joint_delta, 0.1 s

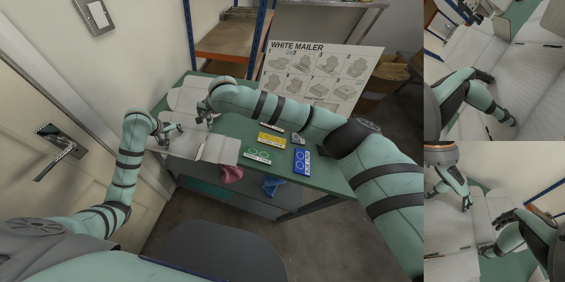R joints 85 18 -65 86 73 -78 67, 507 137 110, 3 4 -100, 75 66 5, 53, tips 13 7 105, 17 74 106, 3 71 105. L joints 19 21 7 120 67 -116 35, 462 270 15, -2 1 -100, -96 28 2, 81, tips 13 10 103, 18 -89 104, 3 -90 105. Torso joints 236. Base. Camera 134 17 502, 57 15 -81, 21 -98 -3

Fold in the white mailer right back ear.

R494515506482528558311485t500506500i500489500m500495500 L509501493474509486506499t500499500i500500500m501494500 B500500500
